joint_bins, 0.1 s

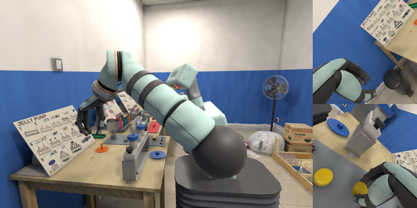R joints 41 102 -27 120 138 -59 -29, 449 -291 45, 1 0 -100, 34 94 0, 24, tips 12 22 104, 18 58 105, 3 58 105. L joints 110 117 -52 112 141 -104 56, 436 388 310, 0 1 -100, -100 9 0, 20, tips 12 -23 104, 17 -56 106, 3 -55 105. Torso joints 120. Base. Camera 190 802 467, 15 -97 -18, -99 -15 -2

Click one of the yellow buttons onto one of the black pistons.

137 131 133 127 138 116 138 29 128 128 128 128 128 128 128 128 128 128 128 128 128 128 128 128 62 128 128 128 128 128 128 128 128 128 128 128 128 128
